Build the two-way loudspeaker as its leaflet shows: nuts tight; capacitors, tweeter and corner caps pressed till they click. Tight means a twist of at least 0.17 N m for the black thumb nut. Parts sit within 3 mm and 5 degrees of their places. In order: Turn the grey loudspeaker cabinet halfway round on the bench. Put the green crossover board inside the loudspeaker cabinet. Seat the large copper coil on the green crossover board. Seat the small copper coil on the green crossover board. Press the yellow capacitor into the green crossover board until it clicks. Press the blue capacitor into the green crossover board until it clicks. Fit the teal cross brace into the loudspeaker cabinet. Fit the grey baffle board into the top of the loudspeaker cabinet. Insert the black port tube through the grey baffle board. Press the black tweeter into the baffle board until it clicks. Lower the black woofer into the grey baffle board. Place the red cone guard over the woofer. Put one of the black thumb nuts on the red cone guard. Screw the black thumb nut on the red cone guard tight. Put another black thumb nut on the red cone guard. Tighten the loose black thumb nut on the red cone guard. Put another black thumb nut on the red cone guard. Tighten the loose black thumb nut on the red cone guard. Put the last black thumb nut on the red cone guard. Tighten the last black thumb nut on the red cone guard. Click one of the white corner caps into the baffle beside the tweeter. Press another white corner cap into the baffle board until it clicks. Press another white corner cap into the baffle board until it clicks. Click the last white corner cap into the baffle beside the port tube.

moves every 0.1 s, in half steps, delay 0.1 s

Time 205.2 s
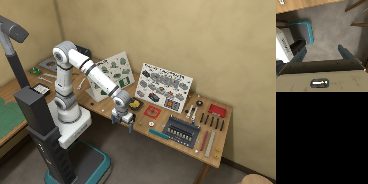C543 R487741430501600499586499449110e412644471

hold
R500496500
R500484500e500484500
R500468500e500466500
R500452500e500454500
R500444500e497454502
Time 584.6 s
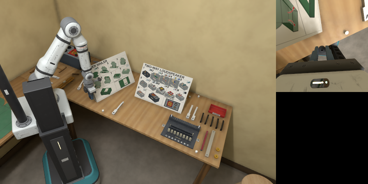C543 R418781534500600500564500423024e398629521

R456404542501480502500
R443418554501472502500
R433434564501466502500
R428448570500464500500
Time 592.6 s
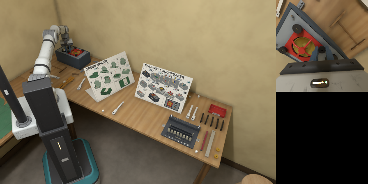C543 R341772675500600500406500465023e347685587

hold
hold
R502496499500476500500
R502496499500432500500
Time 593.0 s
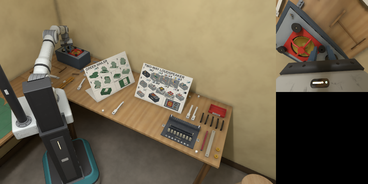C543 R340772675500600500408500460031e347686587

R500498500500396500500
R500500500501384502500
R500500500501382502500
R502498499500384500500
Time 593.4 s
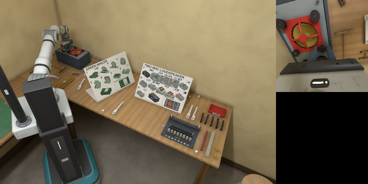C543 R340772675500600500462500407031e347685587

R499498498500382500500
R499498498500382500500
R500500500498382501500
R500500500498384501500
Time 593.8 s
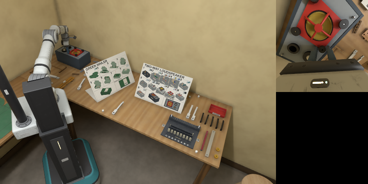C543 R340772675500600500543500410031e347685587

R500500500500384500500
R502498499501382502500
R502498499501382502500
R502500499500382500500
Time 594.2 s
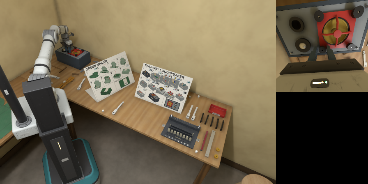C543 R340772675500600500596500471031e347685587

R500498500500382500500
R499498498500382500500
R500498500500384500500
R500500500500384500500
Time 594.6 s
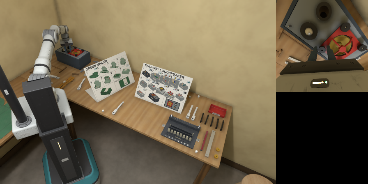C543 R340772675500600500586500551031e347685586

R498500497500408500500
R497500492500452500500
R501498487500486500500
R511500485
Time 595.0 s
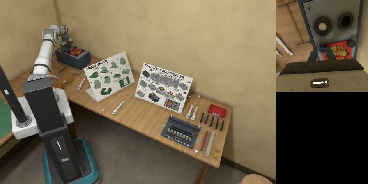C543 R340772674500600500557500582032e346683586

R516500481
R514498475
R506498471
R493498470
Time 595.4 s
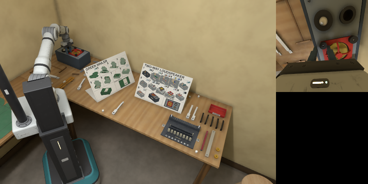C543 R343772670500600501557499582032e348677584

R483498473
R475498479
R475498489
R473500500
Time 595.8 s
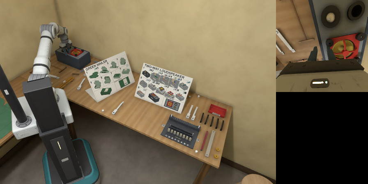C543 R340772665501600500557500582031e346673582

R471500511
R470500520
R475500523
R479498523
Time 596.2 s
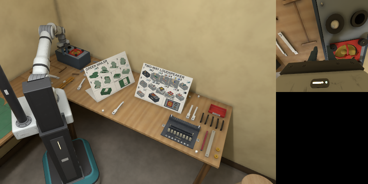C543 R334772668500600500557500582031e343676583

R489498525
R497498530
R510500530
R520500527
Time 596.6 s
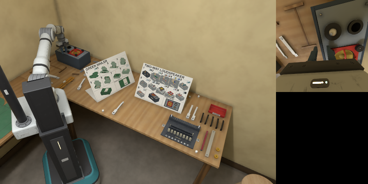C543 R332772673500600500557500582031e343683585

R524500519
R528500512
R530500500
R531500488
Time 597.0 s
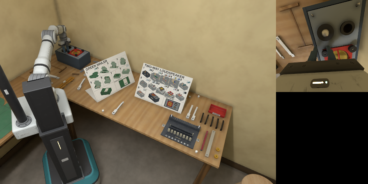C543 R337772676500600501557500582032e345686587

R529500482
R525500479
R519500479
R514498475
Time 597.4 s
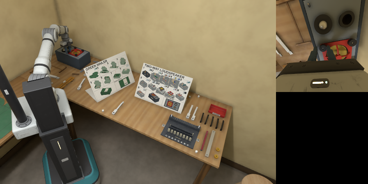C543 R342772672500600501557499582032e347680585

R504498472
R493498470
R483498473
R476498481
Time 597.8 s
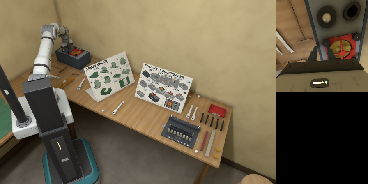C543 R342772667500600500557499582032e347674583

R475500489
R471500501
R471500511
R473500520
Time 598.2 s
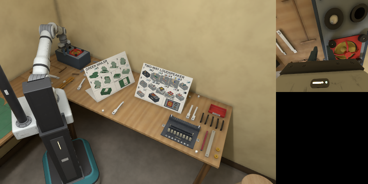C543 R337772666500600500558500582031e345674582

R477500522
R479500523
R486500525
R497500530
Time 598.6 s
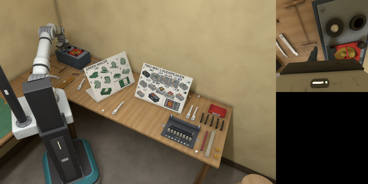C543 R332772669500600500558500582031e342679584

R511500532
R521500529
R524500519
R527500510
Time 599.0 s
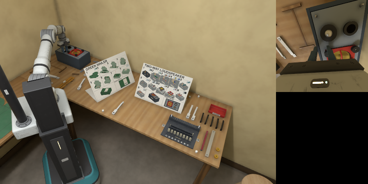C543 R334772675500600500557500582031e344686586

R530500500
R532500489
R525500487
R515502497
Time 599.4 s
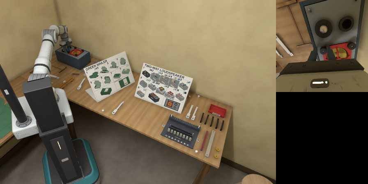C543 R339772674500600500557500582032e346684586

R507504502
hold
hold
R500498500
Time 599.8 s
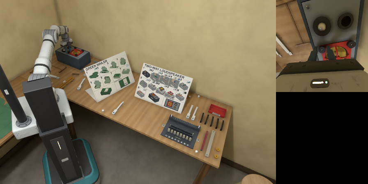C543 R340773675500600500557500582031e347685586

hold
hold
hold
R500498500500454500500
R500498500500408500500
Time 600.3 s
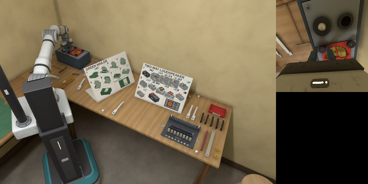C543 R340772675500600500556500583031e347685587

R500500500500386500500
R500500500501386502500
R500500500500386503500
R502498499500386500500
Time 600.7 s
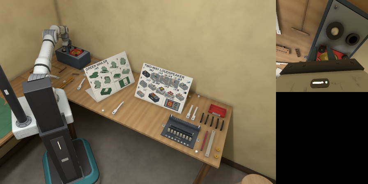C543 R340773675500600500480500598031e347685587

R502500499500384500500
R500498500500384500500
R500500500500386500500
R500500500501394502500
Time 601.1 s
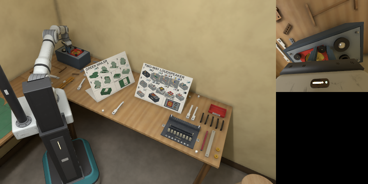C543 R341772675500600500415500552031e347685587

R499498498501430502500
R500498500500472500500
hold
hold
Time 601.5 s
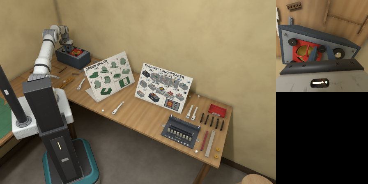C543 R340772675500600500401500514031e347685587

R500498500500500500493
hold
hold
R500500500500500500493
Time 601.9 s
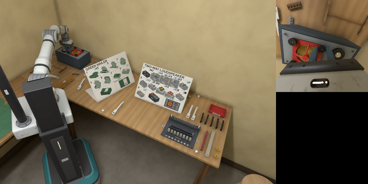C543 R340772675500600500401500514025e347685587

hold
hold
R499500498500508500500
R499500498500544500493
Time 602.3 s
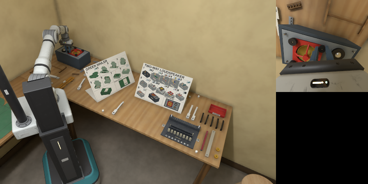C543 R340772675500600500401500514023e347685587

R499500498500582500504
R499500498500604500500
R499500498500608500500
R499500498500610500500
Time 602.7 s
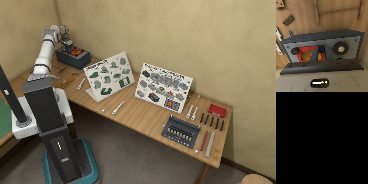C543 R341772675500600500424500565023e347685587

R499500498500610500500
R497500500500610500500
R497500500500610500500
R498502501500610500500
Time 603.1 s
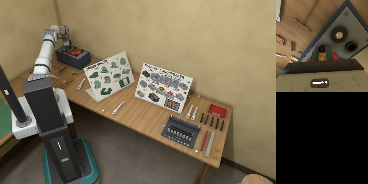C543 R341772675500600500491500600023e347685586

R498502501499608498500
R498502501499608498500
R498502501500610500500
R498502501500610500500
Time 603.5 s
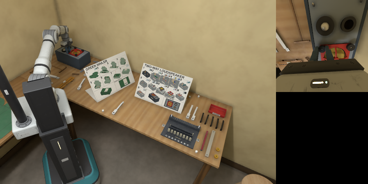C543 R341772674500600500562500578023e347685587

R498502501500610500500
R500502503500610500500
R500502503502610499500
R500502503500610497500
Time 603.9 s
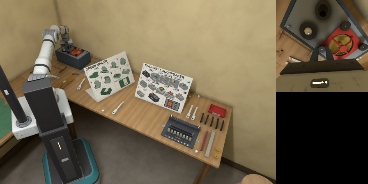C543 R340772674500600500599500512023e347685586

R501502502499610498500
R501502502499612498500
R501502502500612500500
R500502500502612499504
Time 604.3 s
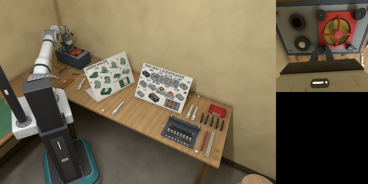C543 R340772675500600500580500441025e347685587

R500502500500612500504
R500502500500612500500
R500500500499610498504
R500500500499610498500
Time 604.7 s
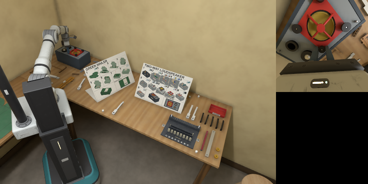C543 R340773675500600500515501401025e347685587

R500500500499604498504
R502500499500568500500
R500500500500528500504
hold
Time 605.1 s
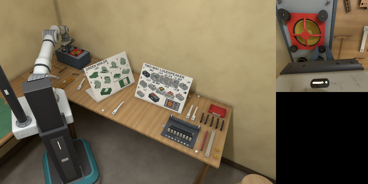C543 R340773675500600500459500409023e347685587

R500500500500502500504
hold
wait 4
R500500500500532500500
R500500500500566500500
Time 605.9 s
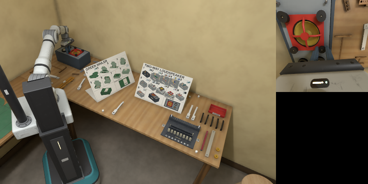C543 R340773675500600500457500410023e347685587

R500500500500584500500
R500500500500586500500
R500500500500584500504
R500500500500578500500
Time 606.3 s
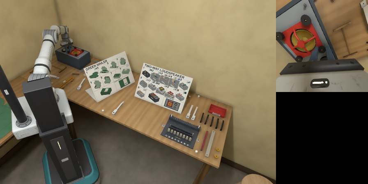C543 R340773675500600500416500446025e347685587

R500500500499552498500
hold
R500500500500504500504
hold
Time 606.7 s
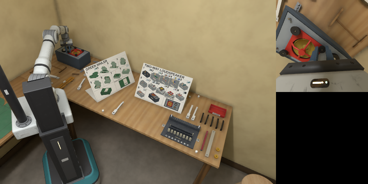C543 R340773675500600500403500474023e347685587

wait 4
R500500500500500500510
R500500500500500500509
hold
hold
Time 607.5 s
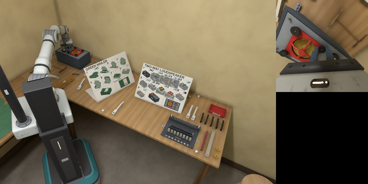C543 R340773675500600500403500474032e347685587

hold
hold
R500498500500476500500
R500498500500432500500
R500500500501398502500
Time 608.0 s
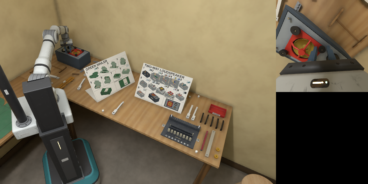C543 R340773675500600500407500463032e347685587

R502500499501386502500
R502498499500386500500
R500498500500386500500
R500500500500384500500
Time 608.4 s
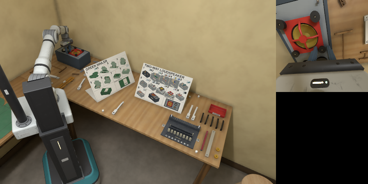C543 R340772675500600500462500408032e347685587

R500500500501384502500
R500498500501384502500
R500498500500386500500
R500500500500386500500
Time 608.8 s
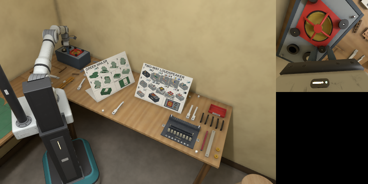C543 R340772675500600501542501409032e347685586

R499500498500384500500
R500500497500384500500
R502498499500384500500
R500500500500386500500
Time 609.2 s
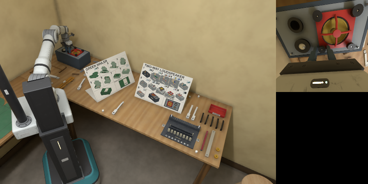C543 R340773675500600501595500468032e347685586

R500500500500386500500
R500500500500410500500
R500500500500452500500
hold
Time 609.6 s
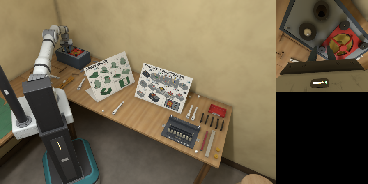C543 R340773675500600501593500536032e347685586

hold
hold
R500498500500500500493
hold
hold
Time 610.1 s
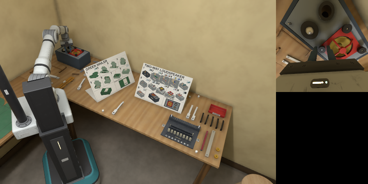C543 R340773675500600500592500539031e347685587

R502500499500500500493
hold
R502500499500500500493
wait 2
R502500499500524500500
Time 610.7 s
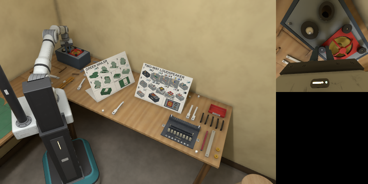C543 R340773675500600500592500539023e347685586

R502500499500566500500
R500500500500600500500
R500500503500612500500
R501500502500616500500
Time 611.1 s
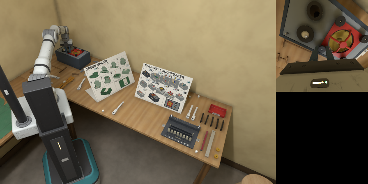C543 R340773675500600500600500491025e347685587

R502500499500616500500
R500500500500616500500
R500500500500614500500
R500500500500616500500
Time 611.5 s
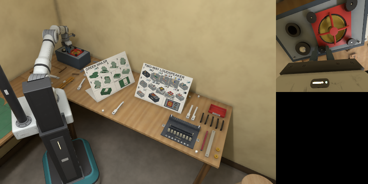C543 R340773675500600500563500422025e347685587

R499500498499616498500
R500500500499616498500
R500500500500614500500
R500500500500592500500
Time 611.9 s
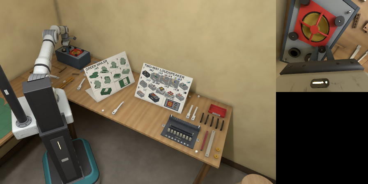C543 R340773675500600500488500401025e347685587

R500500500500550500500
hold
hold
hold
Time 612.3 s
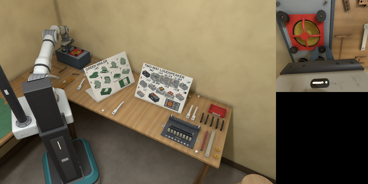C543 R340773675500600500458500409023e347685587

hold
R500500500500532500500
R500500500500564500500
R500500500500582500500
R500500500500584500500
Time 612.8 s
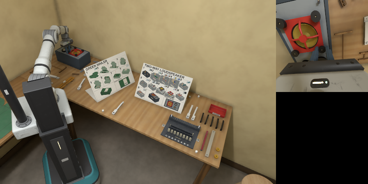C543 R340773675500600500435500424024e347685587

R500500500500584500504
R500500500499580498500
R500500500499552498500
R500500500500522500500
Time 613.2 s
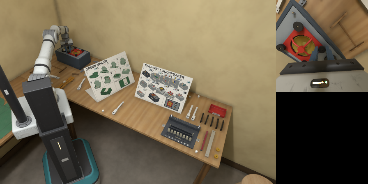C543 R340773675500600500405500470024e347686587

R502500499500504500504
hold
hold
hold
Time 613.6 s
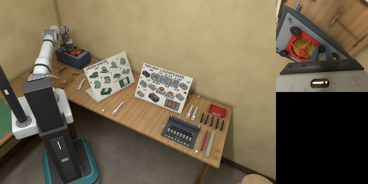C543 R340773675500600500403500474023e347685587

hold
hold
R502500499500498500510
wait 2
R500498500
R498492501
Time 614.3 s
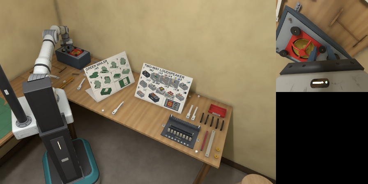C543 R341773675500600500403500474033e347685587

R500484500
R500468497
R502450493
R515436479500502500500
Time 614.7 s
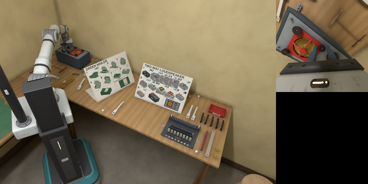C543 R341768674500600500404500474033e347681585

R531428455497504500500
R549430432496506498500
R558440417496508498500
R561452411494508499500
